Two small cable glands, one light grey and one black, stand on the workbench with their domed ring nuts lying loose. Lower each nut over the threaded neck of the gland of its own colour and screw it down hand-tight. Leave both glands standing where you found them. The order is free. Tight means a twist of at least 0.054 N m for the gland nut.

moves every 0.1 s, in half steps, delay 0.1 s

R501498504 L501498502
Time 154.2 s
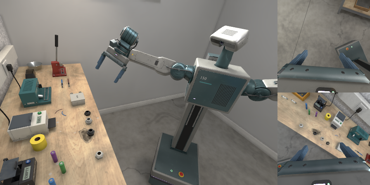C533 R467582410454586476416467543110e481578502 L697640333485596479434506575110e779557389

R501494504e500496500 L503494501
R501484502e501484502 L503486501e500486500
R501472502e501470502 L501472502e500476500
R503456503e504448505 L503458503e500458500
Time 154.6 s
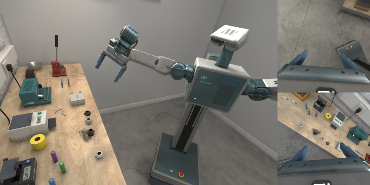C533 R467581410454586476416467543110e481577502 L697639333485597479434506575110e779556388

R503444503e510420515 L501444504e499448503
R501436502e517396523 L501436502e500444504
R501440502e512412515 L503440501e499446503
R501442502e507428508 L503444501e498446501
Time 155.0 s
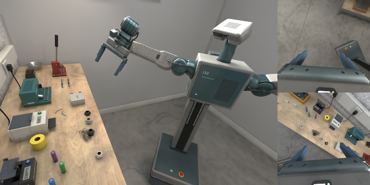C533 R467571410454586477416467543110e483564504 L697629333485596479434506575110e779548389

R503446501e503444501 L503446501e500448500
R501448502e500448500 L501448502e499446498
R501450502e499452498 L501448502e499448498
R501448504e499454498 L501450502e499448498
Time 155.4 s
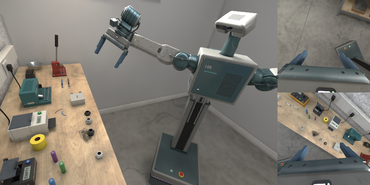C533 R467561410454586476416467543110e484552505 L697619333485597479434506575110e779539389

R501448504e497456499 L501450504e499448498
R503448503e499452498 L501448504e499448498
R503448501e500446500 L501446502e500448500
R501448502e500448500 L503448501e499448498
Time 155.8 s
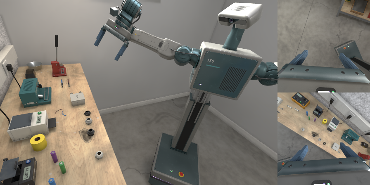C533 R467552410454586476416467543110e484543505 L697610334485596479434506575110e779529389

R501448502e499452498 L503450501e499448498
R501454504e489482487 L503456501e499450496
R501466504e483510477 L501466502e498456494
R501482502e486518480 L501480502e499474496
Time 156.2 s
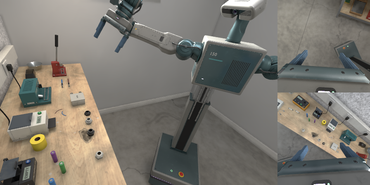C533 R467544410454586476416467543110e483535504 L697602333485596479434506575110e779520389

hold
hold
hold
hold
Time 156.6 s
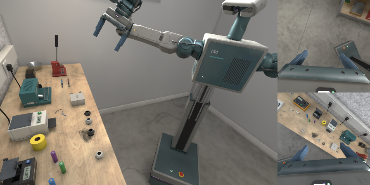C533 R466543409454586476416467543110e481538501 L697600333485597479434506575110e779517388

hold
R505502496499496498500
R513514484497490492500
R524526468495484487500
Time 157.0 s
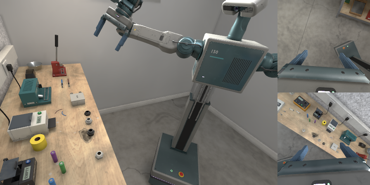C533 R467543409455586476415468542110e481538502 L697600333485596479434506575110e779517388

R539540451492476479500
R554550439490468472500
R575558427484460463500e487546471
R591562417479456455500e487544471
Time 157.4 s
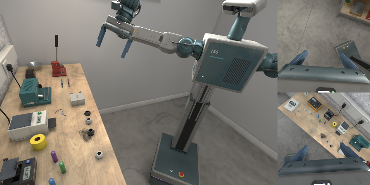C533 R477552397477590463404486526110e479543498 L697600333485597479434506575110e779517388

R606562412474454448500e491544476
R620554411469456439500e492558473
R629540411462460433500e494566472
R631522415457466424500e497574474
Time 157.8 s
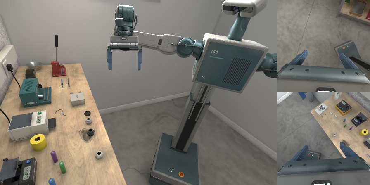C533 R494562383514585449402518502110e478549495 L697600333485597479434506575110e779517388

R621504419452476417500
R602488424450488412500
R571476427451502409500
R534474430455518408500
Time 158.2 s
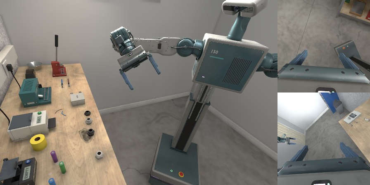C533 R515563368557547433424560477110e478562491 L697600333485597479434506575110e779517388

R496478433462532410500
R462492437472544412500
R435514445480552418500
R415542455490558421500
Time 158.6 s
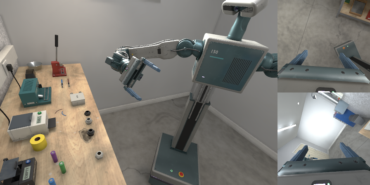C533 R513561355554497416461588472110e481579490 L697600333485597479434506575110e779517388

R402574466502562425500
R397604481512564429500
R401632496522562434500
R411654512531558439500
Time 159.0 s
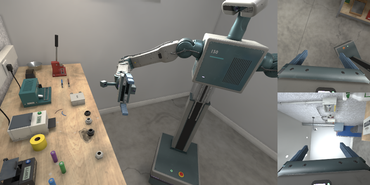C533 R495575349512482402496598481110e489596492 L697600333485597479434506575110e779517388

R426666525537554444500
R446670537539548449500
R464666547541542455500
R481656552540534459500
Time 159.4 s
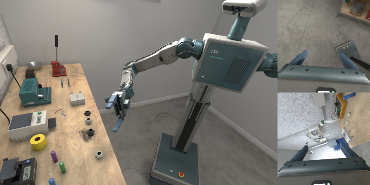C533 R482606353477505403528596499110e497608496 L697600333485597479434506575110e779517388

R494638551538526465500
R504618550534520470500
R508596544528516477500
R509570535522512483500
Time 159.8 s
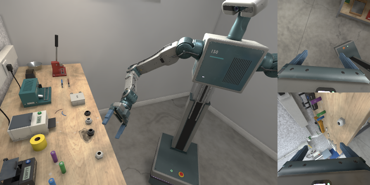C533 R481631362466533412549586513110e504614500 L697600333485597479434506575110e779517388

R506544523513508489500
R505520513
hold
hold
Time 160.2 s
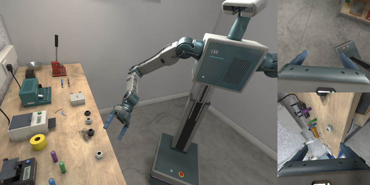C533 R482639366464542416555582518110e507616502 L697600333485597479434506575110e779517388

hold
hold
hold
R499494503
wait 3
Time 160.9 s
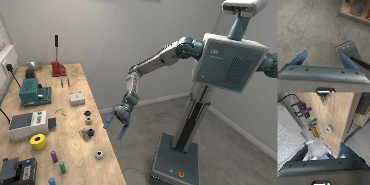C533 R482638366464542416555582518110e507616502 L697600333485597479434506575110e779517388

R494502496514498497460
R488510492530498493460
R486514486538496492460
R486516484540494492500
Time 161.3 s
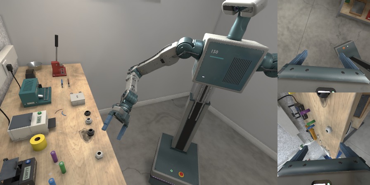C533 R481640364466552421557578527110e506616499 L697600333485596479434506575110e779517388

R486516484540492492460
R486514484540492492477
R486514486540492492500
R486514486540494492500
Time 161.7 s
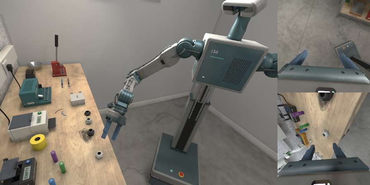C533 R478643361473571435559565547062e505620487 L697600333485597479434506575110e779517388

R486516486540492492500
R486516484539492490500
R486516484539492490500
R486514484539492490500
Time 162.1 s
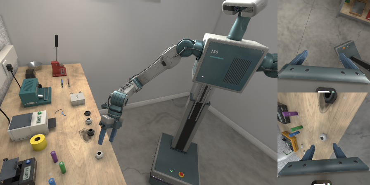C533 R475646358481587454560548565062e507625470 L697600333485597479434506575110e779517388

R486514486538492488500
R484514487538490488500
R484514487538490488500
R484514485538490488500
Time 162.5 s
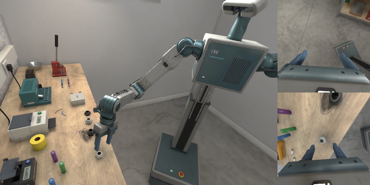C533 R472650355490596475558526577062e510626451 L697600333485597479434506575110e779517388

R486514484538492486500
R488514485534492487500
R493508492523494492500
hold
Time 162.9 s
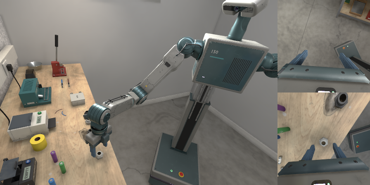C533 R470653352499600497555503584062e512621432 L697600333485597479434506575110e779517389

R499498503
hold
R499498503500500500500
hold
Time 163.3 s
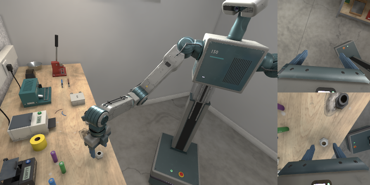C533 R469653352500600500554500584062e513620428 L697600333485596479434506575110e780518389

hold
hold
hold
hold
R500498504
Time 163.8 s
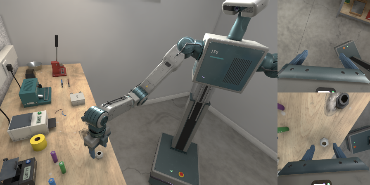C533 R469653352500600500554500584062e513620428 L697600333485597479434506575110e779518389

hold
hold
R501498502
hold
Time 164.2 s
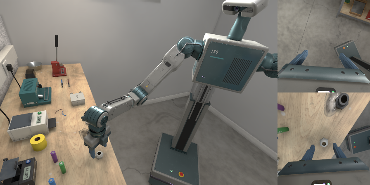C533 R469653352500600500554500584062e513620428 L697600333485597479434506575110e779517389

hold
R501516504
R501532504
R501542504500502500500
R499536503
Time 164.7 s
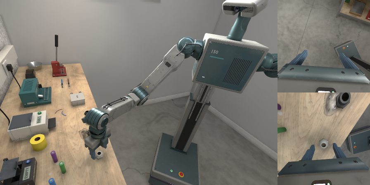C533 R469657352500600500554500584062e514621429 L697600333485597479434506575110e779517389

R499526503
R501516502
R501508504
hold
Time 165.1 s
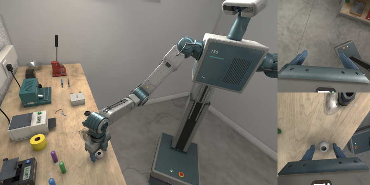C533 R469662352500600500555500584062e515622429 L697600333485597479434506575110e779517389

hold
R501498502500500500462
hold
hold
hold
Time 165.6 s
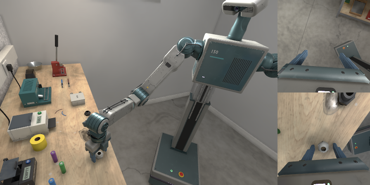C533 R469662352500600500555500584058e515622429 L697600333485597479434506575110e779517389

hold
hold
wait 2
R498466505500488500500
R496438512500476500500
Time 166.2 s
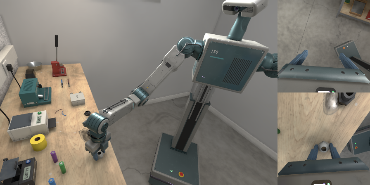C533 R469662352500600500555500584038e515622429 L697600333485597479434506575110e779517389

R481426541498458501500
R468438574500442500500
R455464604500432500500
R451484616500428500500
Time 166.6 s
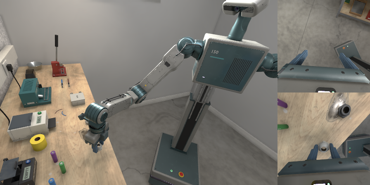C533 R467652358500600500534500594038e510620435 L697600333485597479434506575110e779518388

R449498621499428498500
R448500619499428498500
R448498619502430499500
R450498619500430500500
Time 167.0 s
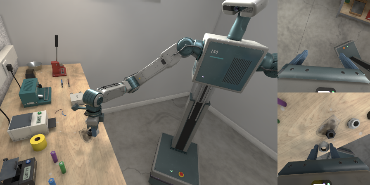C533 R458650380500600500489500599038e499616458 L697600333485596479434506575110e780518389

R453498614500434500500
R455498604500438500500
R464498586500448500500
R472498568500460500500
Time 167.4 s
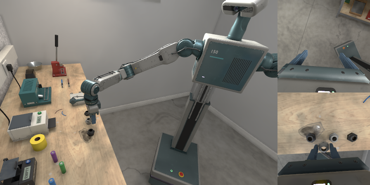C533 R449651400500600500449500586038e490603480 L697600333485597479434506575110e779517388

R485498540500476500500
hold
R500498504
hold
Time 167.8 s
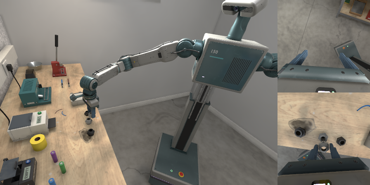C533 R445651409500600500434500575038e487594489 L697600333485597479434506575110e779517388

hold
R491500493
R483506483
R482510479
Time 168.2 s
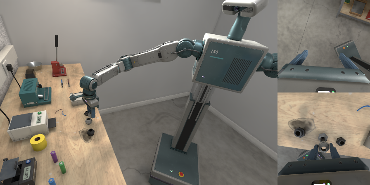C533 R444651409500600500434500575038e487595489 L697600333485597479434506575110e779517388

R487512483
R493510492
R497508499
R501506504
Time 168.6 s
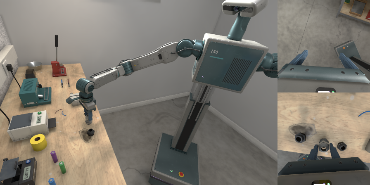C533 R441653405500600500434500575038e489600483 L697600333485597479434506575110e779517388

R503504503
R503504501
R501506502
hold
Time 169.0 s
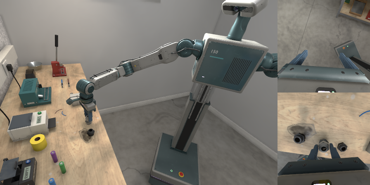C533 R441655405500600500434500575038e489601482 L697600333485596479434506575110e779517388

R501504502
hold
hold
hold
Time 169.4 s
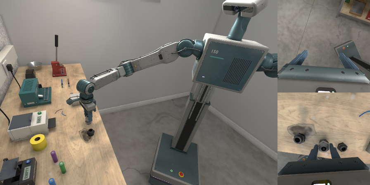C533 R441655405499600500434500575038e490601482 L697600333485596479434506575110e779517388

R501498502
R501492502
R501490502
hold
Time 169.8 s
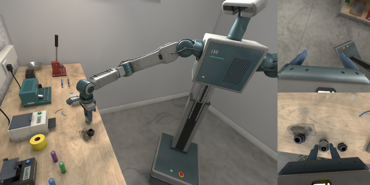C533 R441655405500600500434500575038e489601482 L697600333485597479434506575110e779517388

hold
hold
hold
hold
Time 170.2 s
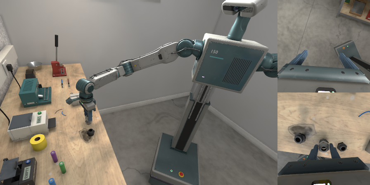C533 R441654405500600500434500575038e489601482 L697600333485597479434506575110e779517388

hold
R503498501
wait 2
R503498501
hold
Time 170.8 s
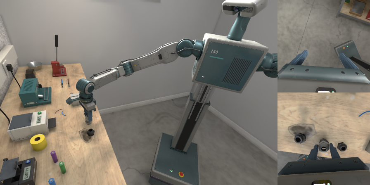C533 R441654405500600500434500575038e489601482 L697600333485597479434506575110e779517388

R502500499
R500500500
R501502502
R501502502
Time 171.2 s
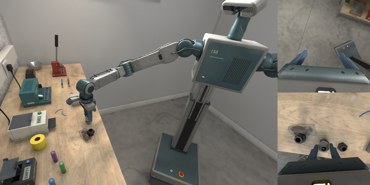C533 R441654405500600500434500575038e489601482 L697600333485597479434506575110e779517388

R503504501
R503504501
hold
hold
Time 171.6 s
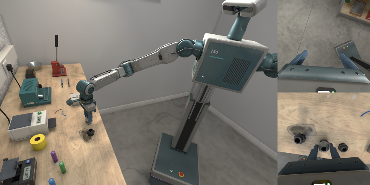C533 R442655405500600500434500575038e490602482 L697600333485597479434506575110e779517388

hold
R501506502
R501514502500508500500
R501514502500546500500
R501508502500590500500
